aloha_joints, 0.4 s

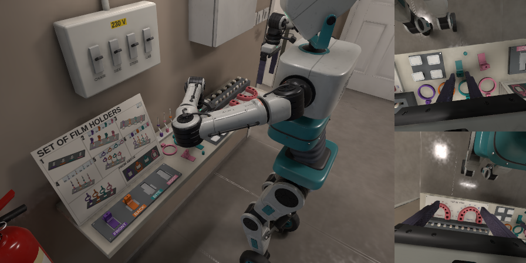R joints 99 57 -76 137 -71 101 -97, 290 -200 223, 0 0 -100, 0 100 0, 128. L joints 74 52 -84 114 78 -88 63, 408 220 57, 0 0 -100, -2 100 0, 32. Torso joints 381. Base. Camera -111 930 795, 45 -63 -63, -81 -59 2
[1.287, 0.909, -1.461, 1.990, 1.363, -1.538, 1.096, 0.25, 1.730, 0.989, -1.333, 2.391, -1.236, 1.754, -1.699, 1.00, 0.381, 0.000, 0.000, 0.000]

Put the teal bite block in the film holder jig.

[1.272, 0.909, -1.467, 1.985, 1.348, -1.522, 1.092, 0.25, 1.730, 0.989, -1.333, 2.391, -1.236, 1.754, -1.699, 1.00, 0.381, 0.000, 0.000, 0.000]
